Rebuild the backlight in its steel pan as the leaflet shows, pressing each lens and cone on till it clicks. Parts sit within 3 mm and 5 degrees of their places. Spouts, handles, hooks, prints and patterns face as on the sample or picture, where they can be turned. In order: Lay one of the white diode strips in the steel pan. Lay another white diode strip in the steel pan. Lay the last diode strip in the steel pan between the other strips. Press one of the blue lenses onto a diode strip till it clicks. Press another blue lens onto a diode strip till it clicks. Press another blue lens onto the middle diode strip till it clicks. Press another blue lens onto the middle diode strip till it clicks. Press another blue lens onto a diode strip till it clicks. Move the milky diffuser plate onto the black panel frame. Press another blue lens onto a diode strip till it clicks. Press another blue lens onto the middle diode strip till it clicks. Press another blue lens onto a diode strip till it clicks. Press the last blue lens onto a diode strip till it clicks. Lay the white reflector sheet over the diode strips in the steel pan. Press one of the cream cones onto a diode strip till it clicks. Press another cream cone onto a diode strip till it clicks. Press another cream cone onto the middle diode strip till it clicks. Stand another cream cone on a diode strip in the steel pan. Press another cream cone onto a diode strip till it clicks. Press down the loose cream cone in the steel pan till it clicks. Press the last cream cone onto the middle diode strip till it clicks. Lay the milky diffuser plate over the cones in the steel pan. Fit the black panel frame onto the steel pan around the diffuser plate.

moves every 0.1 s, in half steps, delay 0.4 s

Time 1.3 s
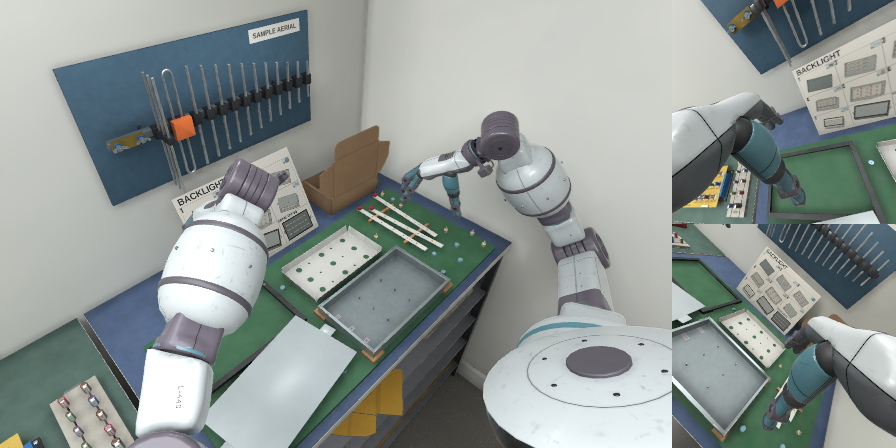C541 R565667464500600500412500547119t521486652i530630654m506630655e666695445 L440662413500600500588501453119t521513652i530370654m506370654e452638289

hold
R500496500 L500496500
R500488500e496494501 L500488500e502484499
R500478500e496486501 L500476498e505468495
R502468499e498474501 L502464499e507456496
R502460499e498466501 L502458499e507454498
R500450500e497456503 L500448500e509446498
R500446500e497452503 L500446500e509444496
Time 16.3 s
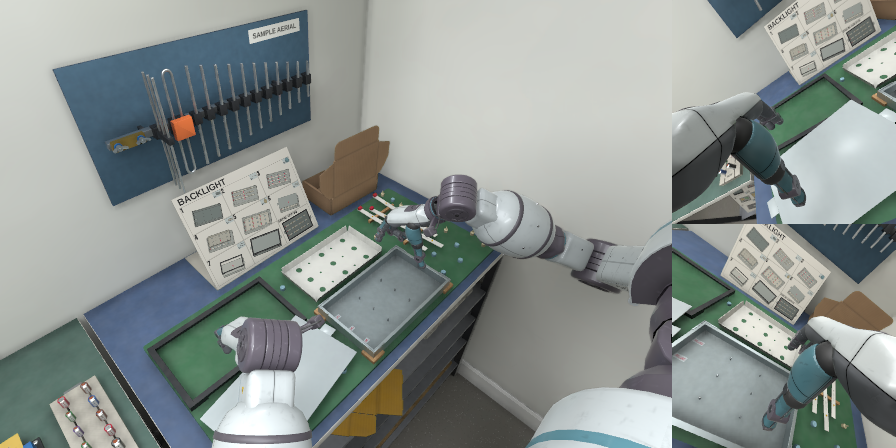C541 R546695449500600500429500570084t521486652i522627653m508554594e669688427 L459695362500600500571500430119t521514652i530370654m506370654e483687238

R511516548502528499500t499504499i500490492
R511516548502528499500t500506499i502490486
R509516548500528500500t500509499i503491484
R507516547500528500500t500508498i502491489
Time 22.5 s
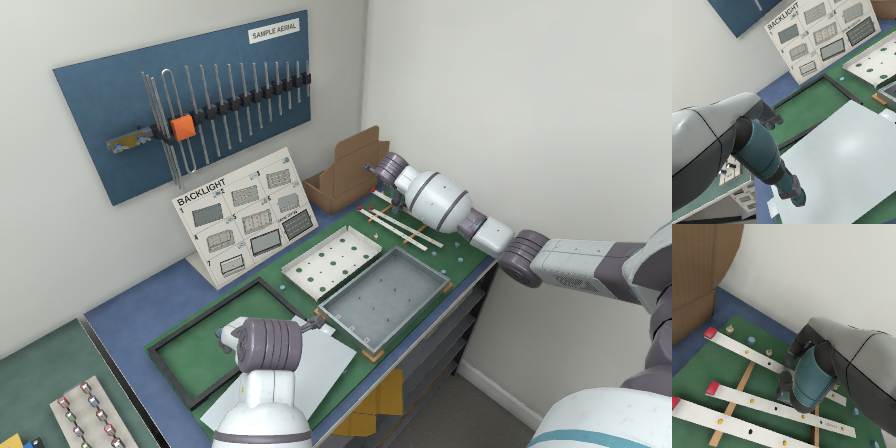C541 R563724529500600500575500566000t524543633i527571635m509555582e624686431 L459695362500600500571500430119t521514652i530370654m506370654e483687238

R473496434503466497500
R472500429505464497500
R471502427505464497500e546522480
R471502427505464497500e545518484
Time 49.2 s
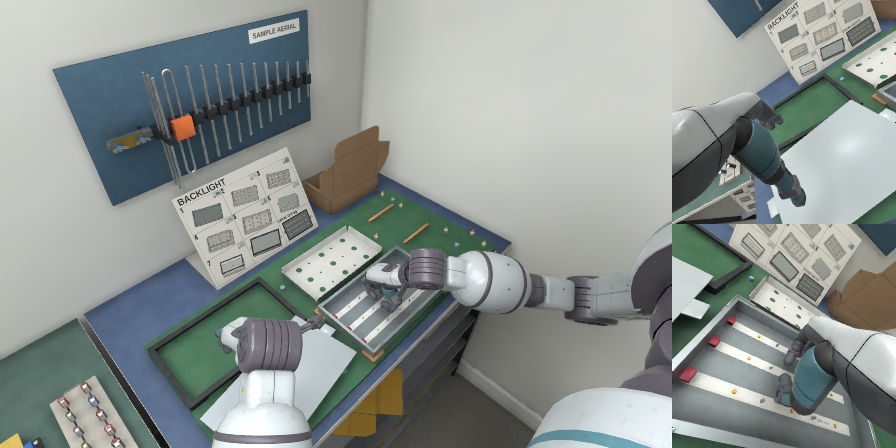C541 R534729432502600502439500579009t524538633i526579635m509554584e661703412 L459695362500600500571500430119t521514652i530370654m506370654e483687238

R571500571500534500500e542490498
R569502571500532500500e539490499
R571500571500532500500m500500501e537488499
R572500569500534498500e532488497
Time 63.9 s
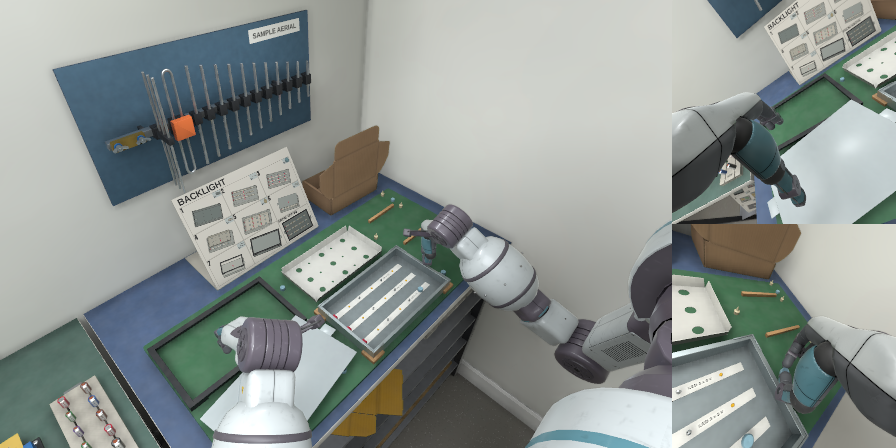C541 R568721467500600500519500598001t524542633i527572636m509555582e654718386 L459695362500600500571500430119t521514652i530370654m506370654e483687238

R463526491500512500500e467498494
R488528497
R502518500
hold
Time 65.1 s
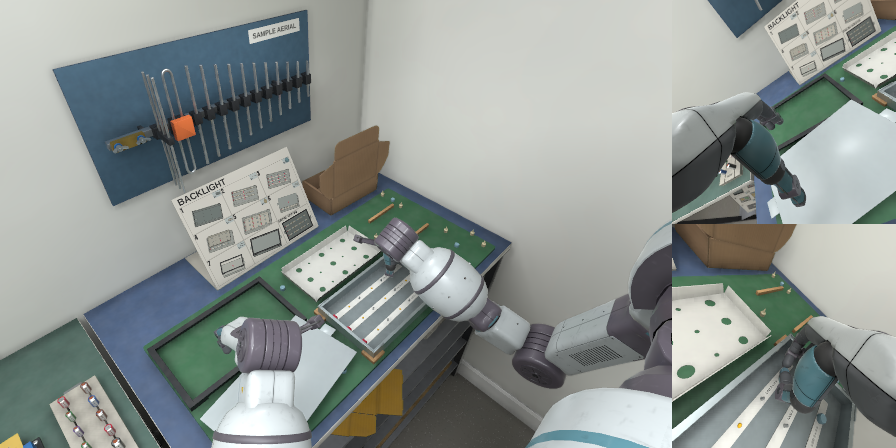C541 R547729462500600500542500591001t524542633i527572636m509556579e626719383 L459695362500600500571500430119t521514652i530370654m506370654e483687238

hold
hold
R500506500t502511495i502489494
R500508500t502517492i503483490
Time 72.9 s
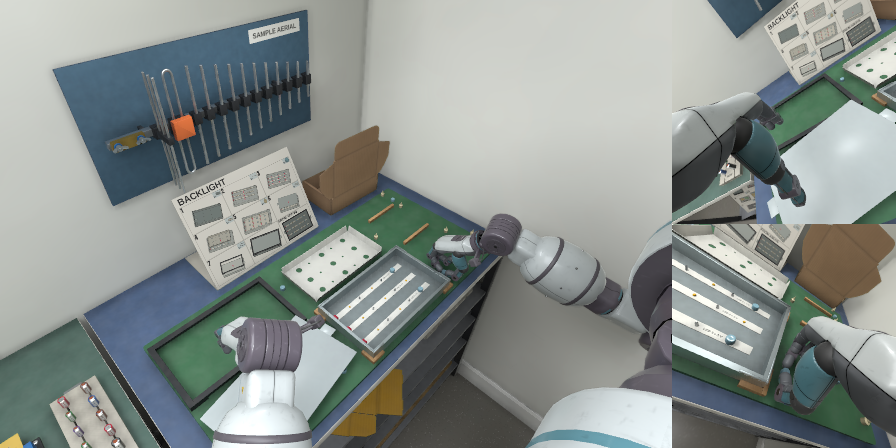C541 R585731462500600500435500576002t524541633i527571635m508554590e699703386 L459695362500600500571500430119t521514652i530370654m506370654e483687238

R409496476500530500500t501506498i501495498m500500496
R415502477500528500500i501494497m500500496
R427510480500524498500t501507497m500501497
R442518484500520498500t501508496i501493496
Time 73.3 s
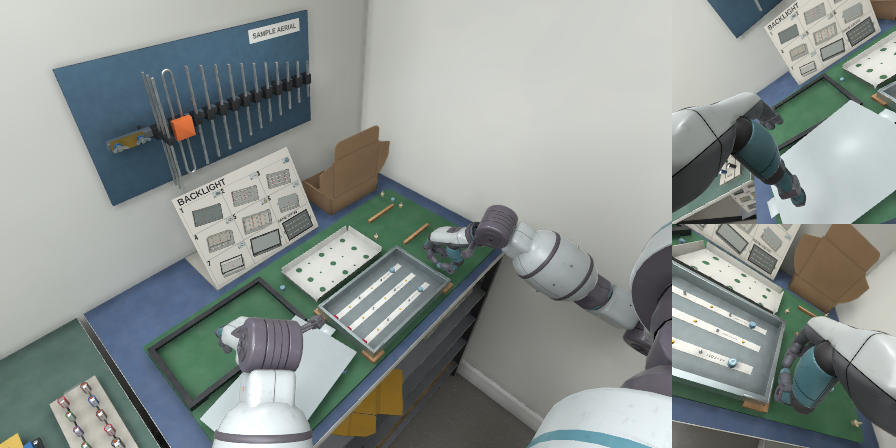C541 R578722460500600500443500582001t524541633i527571635m508554585e689706390 L460695362500600500571500430119t521514652i530370654m506370654e483687238

R467526490t501509496i501492496m500501499
R490528498
R500518500t501508497i501493497
R502508500t501505498i500496498m500500499
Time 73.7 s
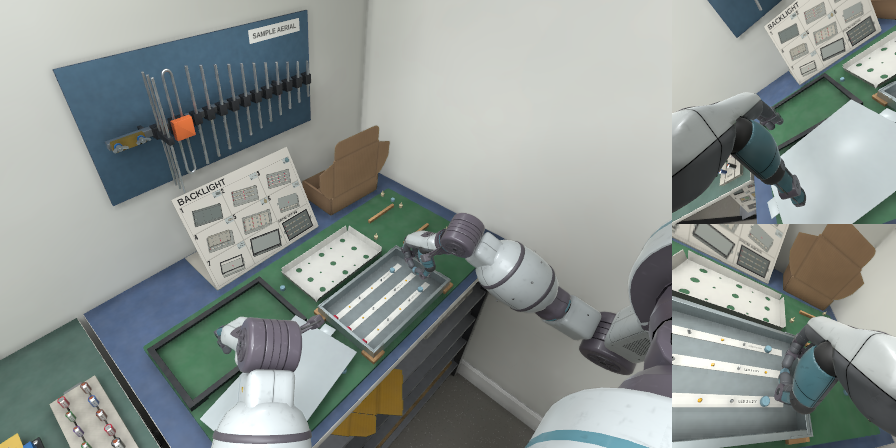C541 R559722455500600500461500592001t524541633i528571636m508555580e666715389 L459695362500600500571500430119t521514652i530370654m506370654e483687238

Rt501504498
Rm501500500
hold
R500500500500502500500i501497498m500500501
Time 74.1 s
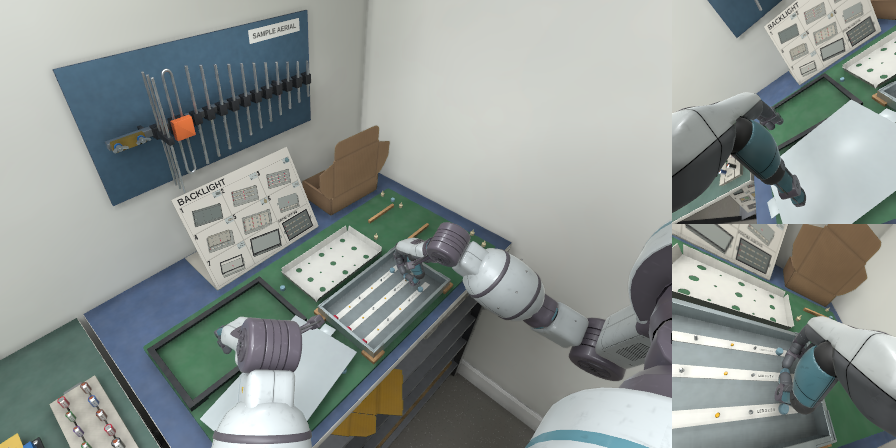C541 R555727454501600500465500594002t524541633i527571636m508556579e662717386 L459695362500600500571500430119t521514652i530370654m506370654e483687238

R500504500
R500510498
R502516499
R502516500
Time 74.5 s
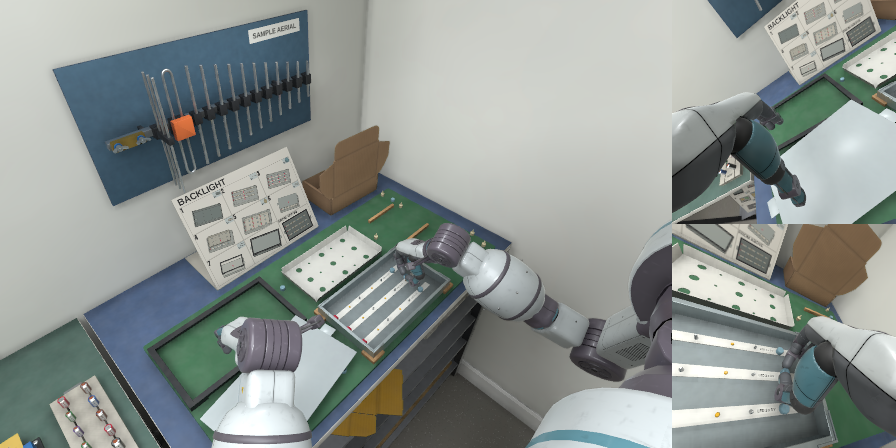C541 R555727454501600500465500594002t524541633i527571636m509556579e662717386 L459695362500600500571500430119t521514652i530370654m506370654e483687238

R500512500
hold
hold
hold
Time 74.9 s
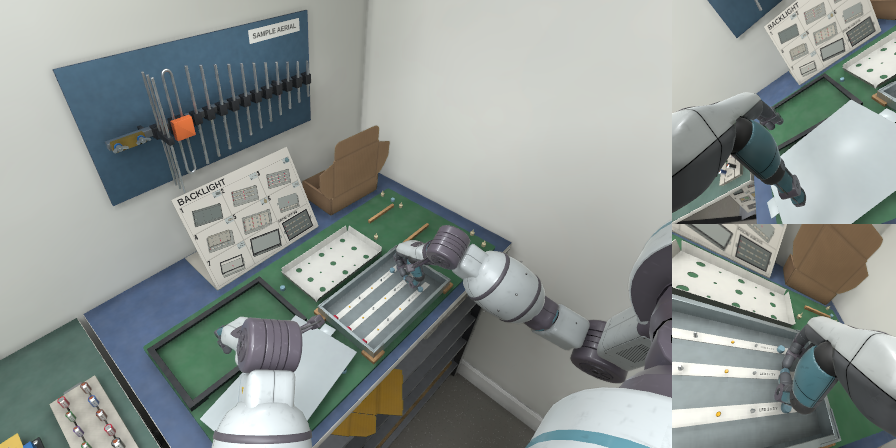C541 R555729453501600500466501594002t524541633i527571635m509556579e662717385 L459695362500600500571500430119t521514652i530370654m506370654e483687238

hold
hold
R498498500
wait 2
R500500500
hold
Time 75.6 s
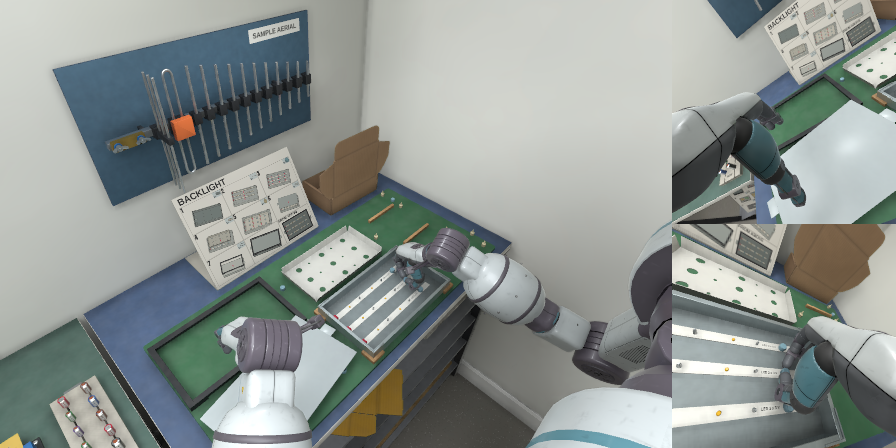C541 R555731453501600500466500594002t524541633i527571636m509556579e663717384 L459695362500600500571500430119t521514652i530370654m506370654e483687238

Rt501505498i500496498m500500501
R500502500t502508496i501493497
R500506500t502510496i501491496
R500510500m500500499
R500514500
R498520500t502513494i502489494
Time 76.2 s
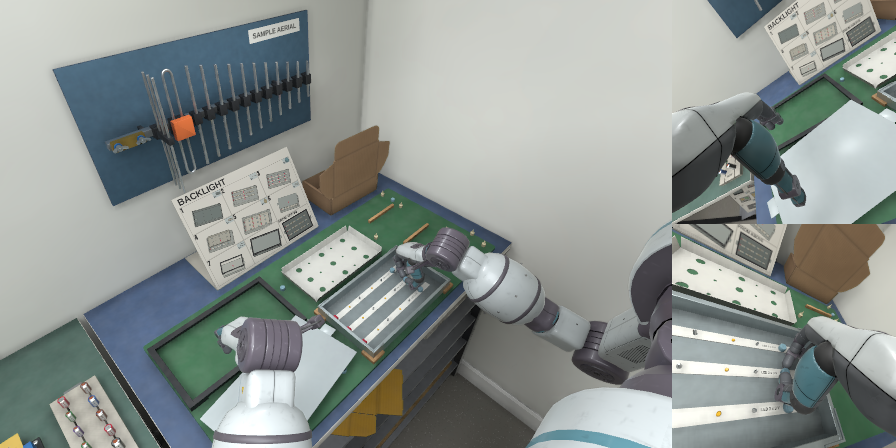C541 R555731454501600500466500594002t524541633i527571636m509556580e663717384 L459695362500600500571500430119t521514652i530370654m506370654e483687238

R498526500t503515493i503487493
Rt502516493i503484492
Rt502518493i503482491
Rt503520491i503481489
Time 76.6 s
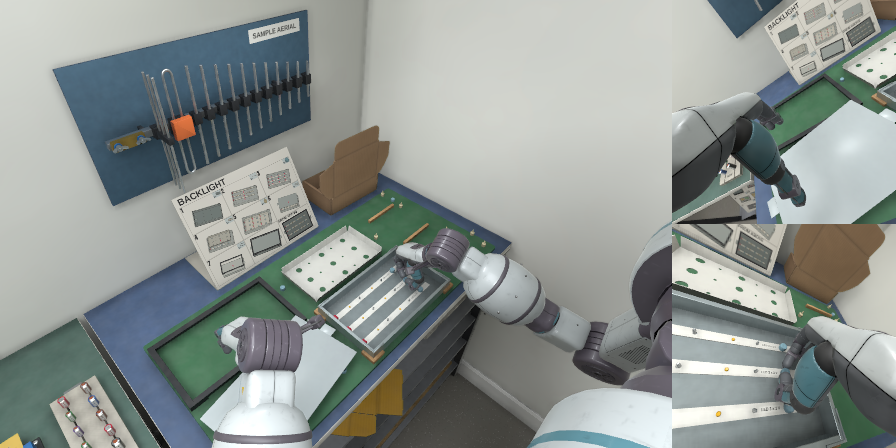C541 R555731454500600500466500594002t524541633i527571636m509556579e663717384 L459695362500600500571500430119t521514652i530370654m506370654e483687238

Ri503480489
R500522500t504521491
R502512500
R500504500t503516494i503484492
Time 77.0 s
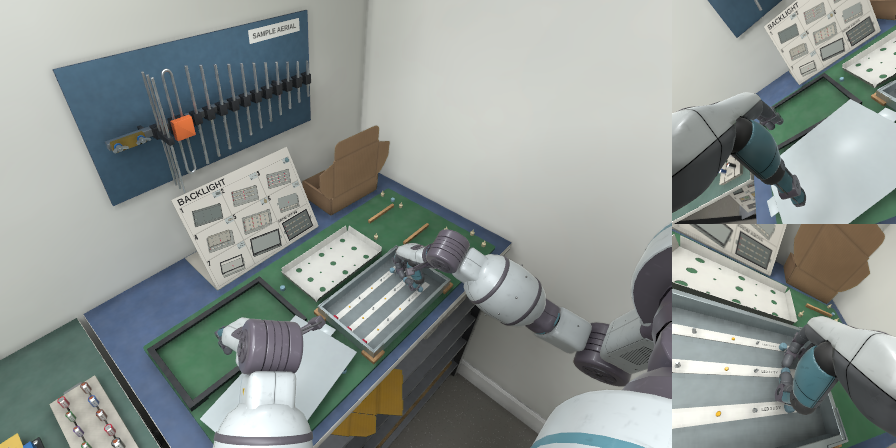C541 R555732454500600500466500594002t523541632i529571635m509556579e663717384 L460695362500600500571500430119t521514652i530370654m506370654e483687238

R500500500t501505498i501494498
R500498500t500499499i500500499
R500496500i500501499
Rt500498499
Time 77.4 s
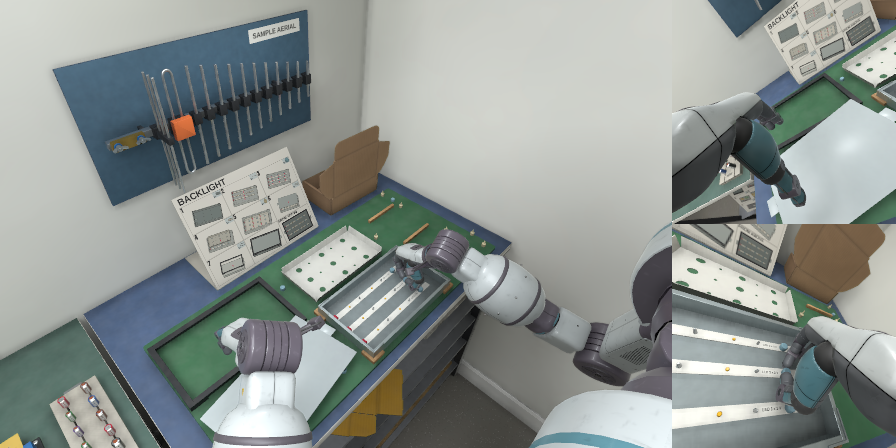C541 R555732453500600500466500594002t522542632i527571635m509556579e663717384 L459695362500600500571500430119t521514652i530370654m506370654e483688238

Rt500498500i500502500
Rt500497500i499505500m500499504
Rt501498501i499505500m500499508
Rt501499501m500498509
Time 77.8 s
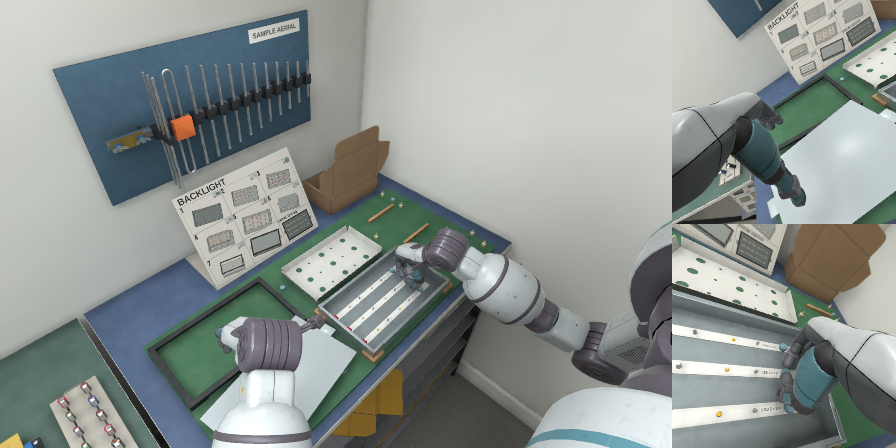C541 R555731454500600500466500594003t522541632i527571635m509556579e662718384 L459695362500600500571500430119t521514652i530370654m506370654e483688238

R502498500i499503500m500500507
R502484500t501499501m500500506e503496511
R503468503500498500500i500502500
R520458517500492500500
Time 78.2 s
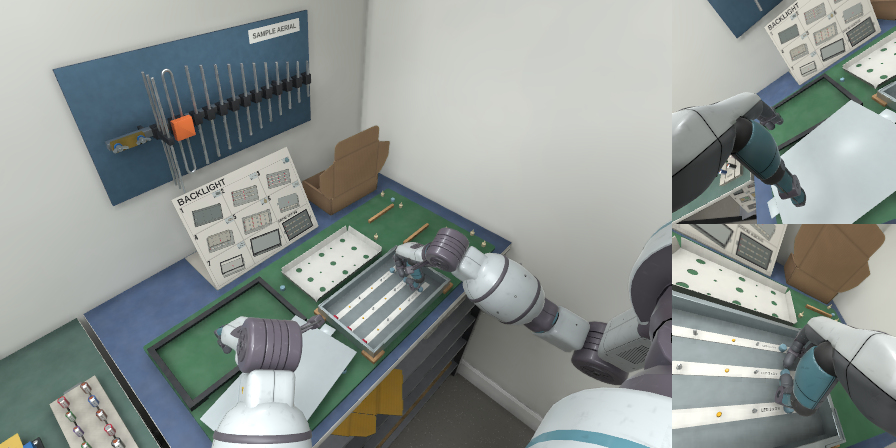C541 R555731454500600500466500594007t523538632i526576635m509555583e662717384 L459695362500600500571500430119t521514652i530370654m506370654e483687238

R543460535500488500500
R562476550500482500500
R574492559498478500500
R579500565498476501500
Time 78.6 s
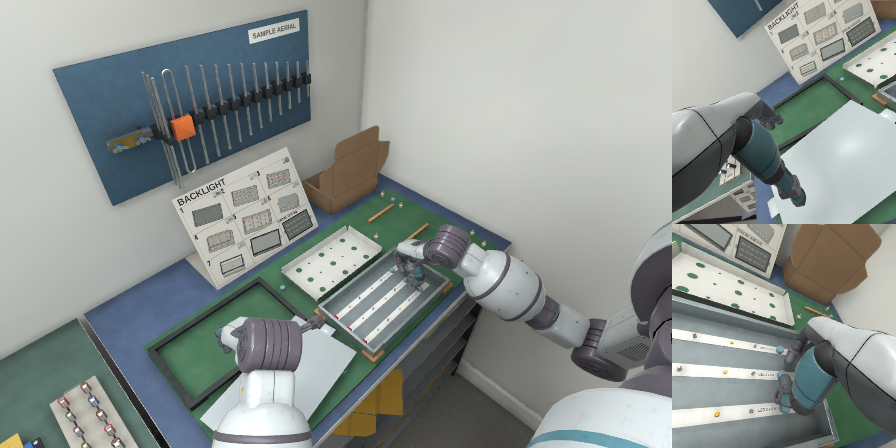C541 R555727454500600500465500594009t524537633i526579635m509554592e663717387 L459695362500600500571500430119t521514652i530370654m506370654e483687238

R579500565500476502500
R579500565500476500500
R579500565500476500500
R579502565500476502500
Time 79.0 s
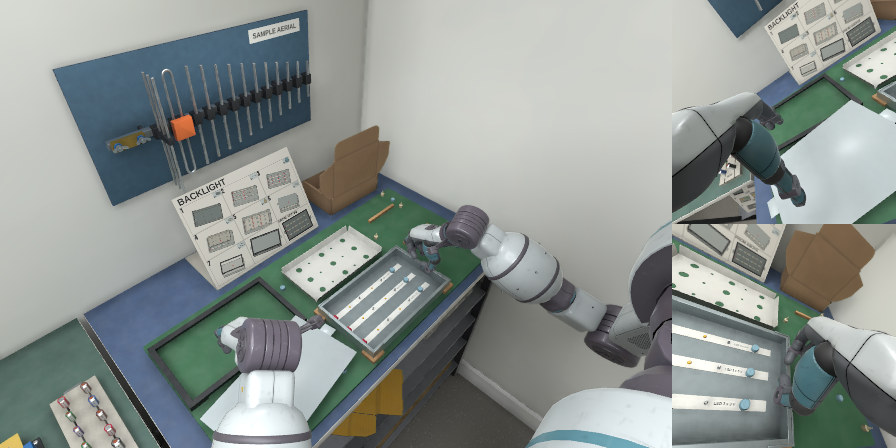C541 R567721464501600500453500588010t524537633i526580635m509554592e675710393 L459695362500600500571500430119t521514652i530370654m506370654e483687238

R577504562500478502500
R570504558500480500500
R561508552500482500500
R544512538500486500500
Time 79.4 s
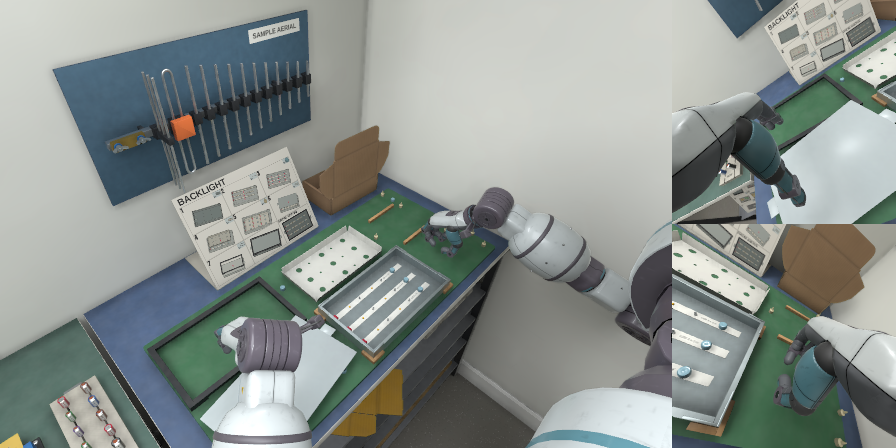C541 R585721478501600500438501578010t524537633i526580635m509554592e692700398 L459695362500600500571500430119t521514652i530370654m506370654e483687238

R527514523500492500500
R514510510
hold
hold
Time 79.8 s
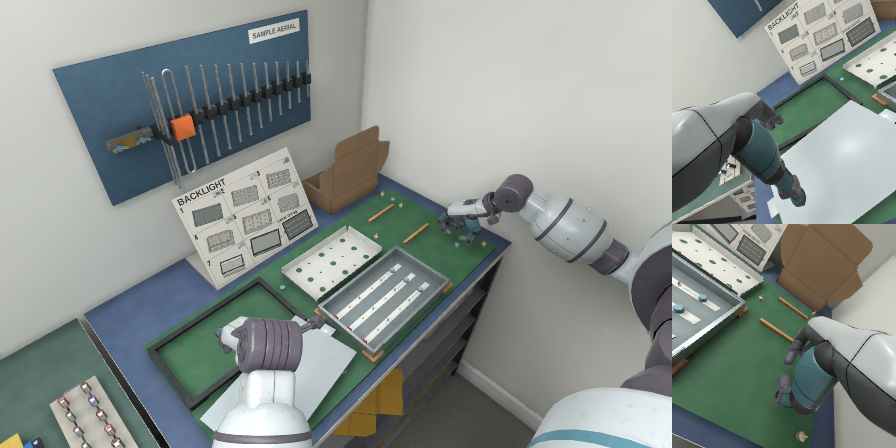C541 R600722491500600500426500567010t524537633i526580635m509554592e704690402 L459695362500600500571500430119t521514652i530370654m506370654e483687238

hold
R493514494
R488530489
R490536489
